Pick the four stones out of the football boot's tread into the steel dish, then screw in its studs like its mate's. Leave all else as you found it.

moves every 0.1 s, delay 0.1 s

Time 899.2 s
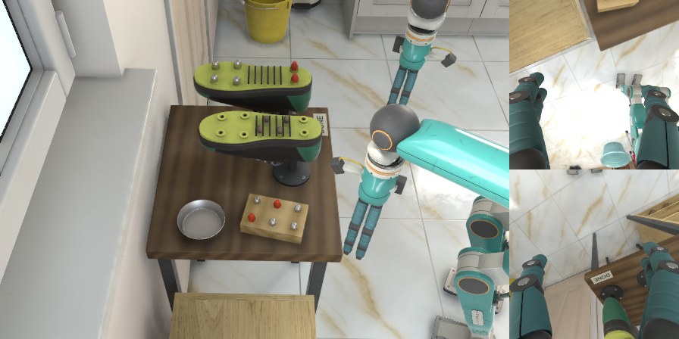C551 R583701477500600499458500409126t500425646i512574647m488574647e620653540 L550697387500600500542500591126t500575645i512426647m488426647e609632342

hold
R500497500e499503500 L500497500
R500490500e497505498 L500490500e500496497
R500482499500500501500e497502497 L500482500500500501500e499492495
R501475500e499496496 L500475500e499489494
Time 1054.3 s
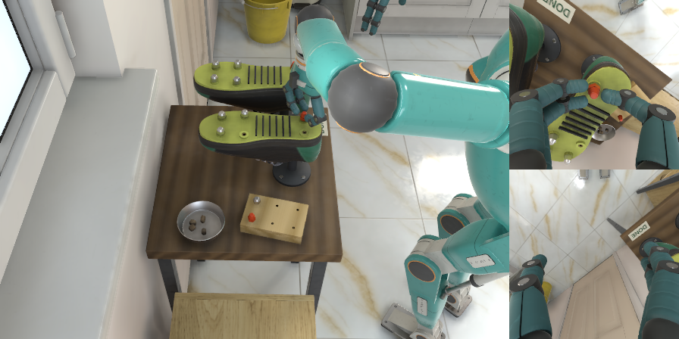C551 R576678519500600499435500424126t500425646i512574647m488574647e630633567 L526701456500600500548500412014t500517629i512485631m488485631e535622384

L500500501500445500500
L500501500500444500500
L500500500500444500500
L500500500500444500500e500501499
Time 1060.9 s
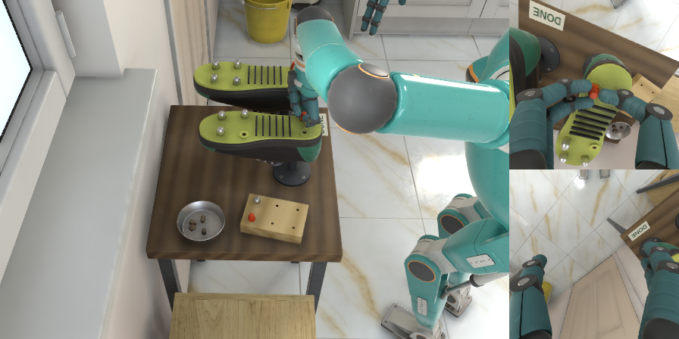C551 R576678519500600499435500424126t500425646i512574647m488574647e630633567 L526701456500600500529500404007t500515630i512489631m488492631e535622384

L501499500500483500500m500495500
L501498500500470500500i500499499
L500498501500457500500t500499500e500500500
L500499501500449500500
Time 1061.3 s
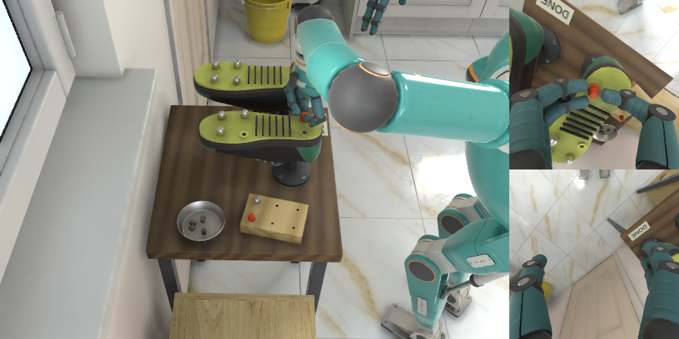C551 R576678519500600499435500424126t500425646i512574647m488574647e630633567 L526701456500600500552500414014t500517630i512485631m488486631e535622384

L500500500500445500500
L500499500500444500500
L500500500500444500500e500499502
L499500501500444500500
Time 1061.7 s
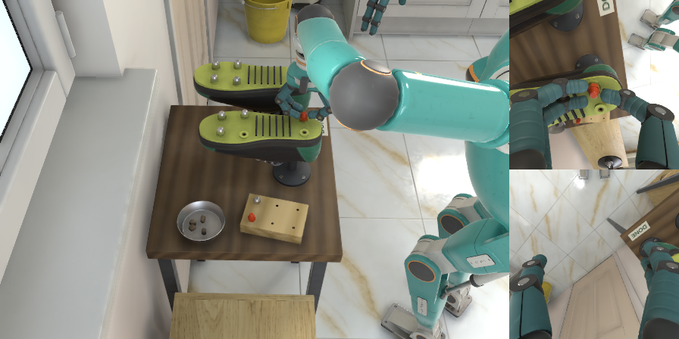C551 R576678519500600499435500424126t500425646i512574647m488574647e630633567 L526700456500600500597500476014t500516630i512485631m488486631e536621384

L499501500500444500500
L500501500500445500500e500500500
L500502500500452500500
L500503500500462500500
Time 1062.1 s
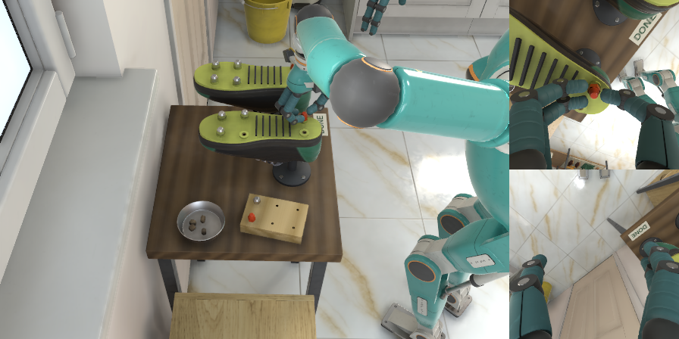C551 R576678519500600499435500424126t500425646i512574647m488574647e630633567 L526700456500600500583500555014t500516630i512485631m488485631e536620385

L500501501500478500500
L500501500500492500500
hold
hold
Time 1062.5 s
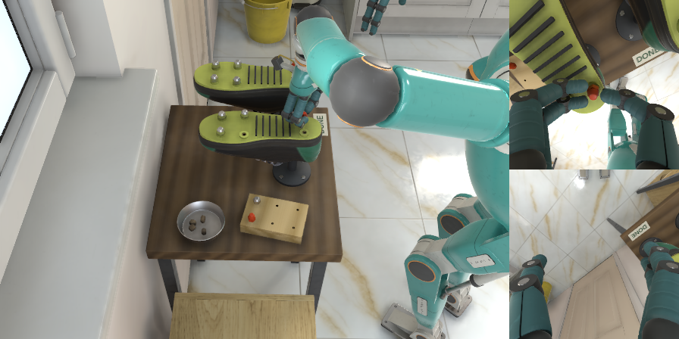C551 R576678519500600499435500424126t500425646i512574647m488574647e630633567 L526701456500600500558500581014t500516630i512485631m488485631e536620385

L500500500500502500500t500495500i500504500m500504500
L500500500500503500500i500505500m500505500
L500500500500504500500t500495500i500505500m500505500
L500500499500507500500t500501500i500505500m500505500
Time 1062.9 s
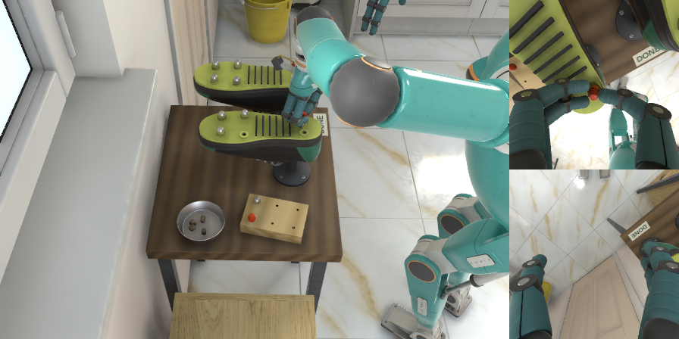C551 R576678519500600499435500424126t500425646i512574647m488574647e630633567 L526701456500600500560500580008t500513630i512487631m488488631e536620385

L500500499500519500500t500501499i500505500m500506499
L500500500500533500500i500505500m500507499
L500500500500545500500t500497498i500501499m500502498e499503498
L501500501500551500500t500494497i500502498m500503497
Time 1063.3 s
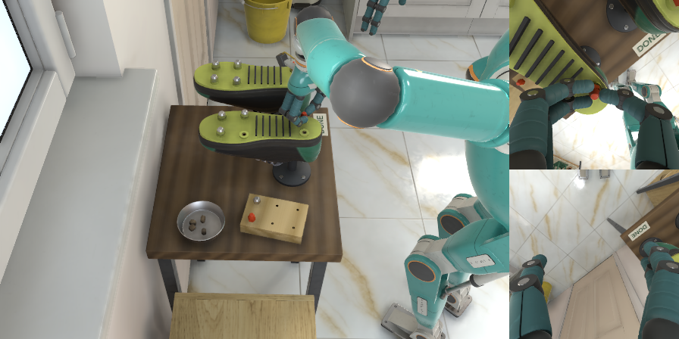C551 R576678519500600499435500424126t500425646i512574647m488574647e630633567 L525701456500600500580500561006t500515630i512492631m488491632e536620385

L501501500500548500500
L500500500500542500500t500493497i500505497m500505497
L500500500500535500500i500507497
L500500500500528500500t500493496i500507496m500506497e499503499
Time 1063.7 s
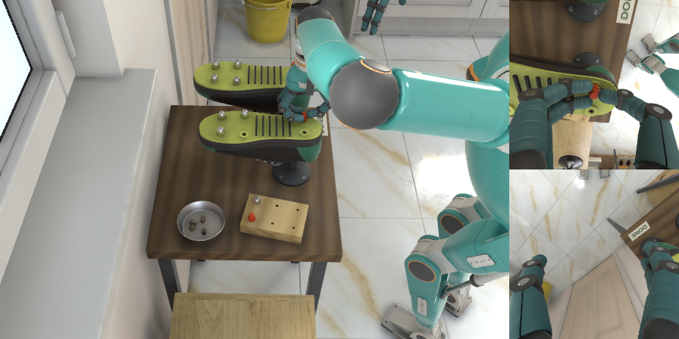C551 R576678519500600499435500424126t500425646i512574647m488574647e630633567 L526701456500600500600500496006t500514630i512490631m488491631e536621385

L500501501500517500500t500492496i500509495
L500501501
Lt500491495i500511494
hold
